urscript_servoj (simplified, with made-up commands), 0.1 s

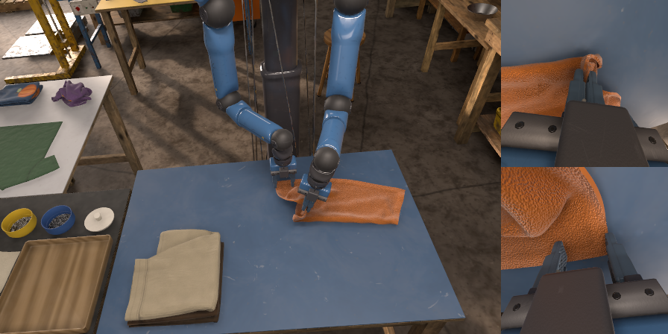R joints -35 -8 105 0 -97 36, 328 -38 838, 0 1 -100, -1 -100 -1, 55. L joints -18 15 89 13 -99 1, 506 24 907, 1 -24 -97, -34 -91 22, 5. Torso joints 760. Base. Camera 1286 -115 1911, -70 -3 -71, 4 100 -8
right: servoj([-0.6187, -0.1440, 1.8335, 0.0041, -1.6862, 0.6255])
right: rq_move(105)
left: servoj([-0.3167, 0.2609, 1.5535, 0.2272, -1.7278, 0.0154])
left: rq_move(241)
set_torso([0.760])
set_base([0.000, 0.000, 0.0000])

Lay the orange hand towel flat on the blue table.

right: servoj([-0.6183, -0.1431, 1.8237, 0.0043, -1.6775, 0.6250])
left: servoj([-0.3156, 0.2611, 1.5530, 0.2291, -1.7274, 0.0154])
left: rq_move(244)
set_base([0.000, 0.000, 0.0003])
